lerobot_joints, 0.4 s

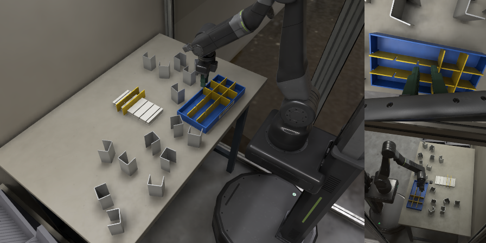R joints -10 26 105 -1 48 -2, 448 -1 122, 1 -1 -100, 22 -98 1, 20. Torso joints 484. Base. Camera -22 839 960, 38 -54 -75, -82 -57 0
{"j1.pos": -9.7, "j2.pos": 26.3, "j3.pos": 105.4, "j4.pos": -0.5, "j5.pos": 47.9, "j6.pos": -2.4, "grip.pos": 18, "t1.pos": 484.2, "forward.pos": 0.0, "left.pos": 0.0, "turn_left.pos": 0.0}

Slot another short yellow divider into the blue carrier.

{"j1.pos": -16.6, "j2.pos": 36.3, "j3.pos": 87.7, "j4.pos": -0.3, "j5.pos": 56.0, "j6.pos": -27.2, "grip.pos": 18, "t1.pos": 484.2, "forward.pos": -0.1, "left.pos": -0.1, "turn_left.pos": 0.0}
